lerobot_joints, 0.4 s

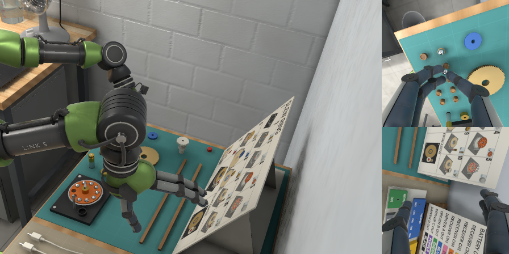R joints -17 20 88 0 -109 0, 639 -47 234, 59 19 -78, 75 23 62, 126, tips 0 -75 146, 12 74 147, -12 74 147. L joints 36 -7 88 39 -66 105, 406 379 35, 0 0 -100, 89 -45 0, 2, tips 0 10 146, 12 -12 147, -12 -5 146. Torso joints 839. Camera 736 -551 854, -11 77 -62, 97 23 11
{"right_j1.pos": -17.1, "right_j2.pos": 19.5, "right_j3.pos": 87.7, "right_j4.pos": 0.2, "right_j5.pos": -108.6, "right_j6.pos": -0.5, "right_grip.pos": 100, "right_thumb_x.pos": 0.0, "right_thumb_y.pos": -74.9, "right_thumb_z.pos": 145.6, "right_index_x.pos": 11.5, "right_index_y.pos": 73.7, "right_index_z.pos": 146.7, "right_middle_x.pos": -11.5, "right_middle_y.pos": 73.7, "right_middle_z.pos": 146.7, "left_j1.pos": 36.0, "left_j2.pos": -7.2, "left_j3.pos": 87.7, "left_j4.pos": 39.0, "left_j5.pos": -65.5, "left_j6.pos": 105.2, "left_grip.pos": 2, "left_thumb_x.pos": 0.0, "left_thumb_y.pos": 10.4, "left_thumb_z.pos": 145.6, "left_index_x.pos": 11.5, "left_index_y.pos": -12.4, "left_index_z.pos": 147.1, "left_middle_x.pos": -11.5, "left_middle_y.pos": -5.5, "left_middle_z.pos": 145.9, "t1.pos": 839.0}

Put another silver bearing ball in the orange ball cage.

{"right_j1.pos": -17.1, "right_j2.pos": 19.5, "right_j3.pos": 87.7, "right_j4.pos": 0.2, "right_j5.pos": -108.6, "right_j6.pos": -0.5, "right_grip.pos": 100, "right_thumb_x.pos": 0.0, "right_thumb_y.pos": -74.8, "right_thumb_z.pos": 145.6, "right_index_x.pos": 11.5, "right_index_y.pos": 73.6, "right_index_z.pos": 146.8, "right_middle_x.pos": -11.5, "right_middle_y.pos": 73.6, "right_middle_z.pos": 146.7, "left_j1.pos": 31.7, "left_j2.pos": -10.1, "left_j3.pos": 97.4, "left_j4.pos": 39.6, "left_j5.pos": -79.9, "left_j6.pos": 97.8, "left_grip.pos": 0, "left_thumb_x.pos": 0.0, "left_thumb_y.pos": 7.8, "left_thumb_z.pos": 144.8, "left_index_x.pos": 11.5, "left_index_y.pos": -9.7, "left_index_z.pos": 146.4, "left_middle_x.pos": -11.5, "left_middle_y.pos": -5.2, "left_middle_z.pos": 145.9, "t1.pos": 839.0}
